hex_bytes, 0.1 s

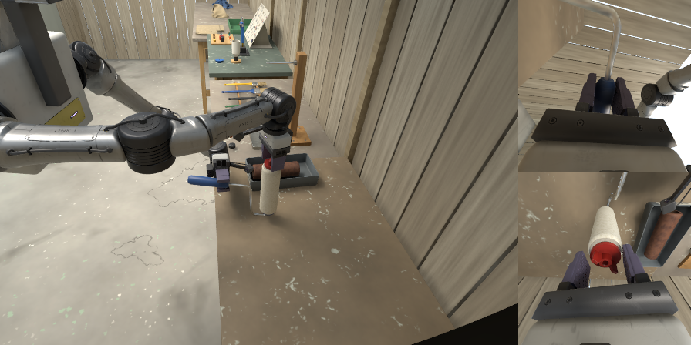R 62 512 701, 1 100 0, -38 0 93, 54. L -86 625 720, 19 -3 -98, 1 -100 3, 28. Base. Camera 753, 3 62 78, 100 -4 0

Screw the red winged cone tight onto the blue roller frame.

800800800800800800DA1800800800800800800FDE800800800
